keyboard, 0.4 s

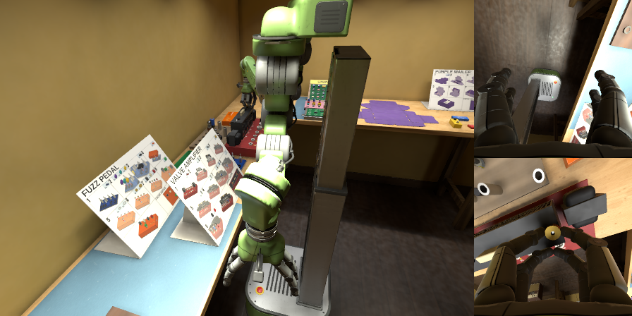R 56 534 1529, 3 100 -2, 61 0 79, 20, tips 18 -18 146, 18 18 147, -18 7 143, -18 -7 143. L 31 518 337, 0 100 0, -98 0 18, 126, tips 18 74 147, 18 -74 147, -18 -74 147, -18 74 147. Base. Camera 722, -2 51 86, 100 4 0

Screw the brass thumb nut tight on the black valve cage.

R> d4 w11 q37 z6 thumb 0 -5 1 index 0 7 1 middle 0 7 1 ring 0 -7 1
